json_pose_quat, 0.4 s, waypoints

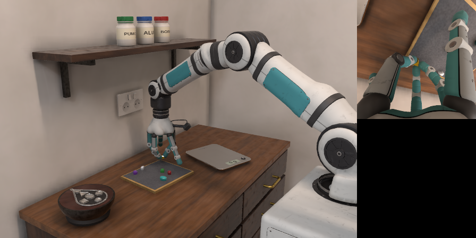R 730 -106 46, 0 0 -100, 45 89 0, 9, tips 0 -12 146, 96 -32 142, 7 10 146, -8 10 146, -100 -32 140. Base. Camera -101 784 540, 62 -74 -28, -77 -64 -1
{"arm": {"position": [0.730, -0.106, 0.046], "rotation": [0.000, -0.230, -0.973, -0.001], "gripper": 0.009, "thumb": [0.000, -0.012, 0.146], "index": [0.096, -0.032, 0.142], "middle": [0.007, 0.010, 0.146], "ring": [-0.008, 0.010, 0.146], "little": [-0.100, -0.032, 0.140]}, "base": [0.000, 0.000, 0.000]}

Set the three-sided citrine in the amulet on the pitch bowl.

{"arm": {"position": [0.715, -0.067, 0.091], "rotation": [-0.001, -0.180, -0.984, 0.002], "gripper": 0.000, "thumb": [0.000, -0.007, 0.143], "index": [0.100, -0.033, 0.140], "middle": [0.005, 0.007, 0.144], "ring": [-0.005, 0.007, 0.144]}}
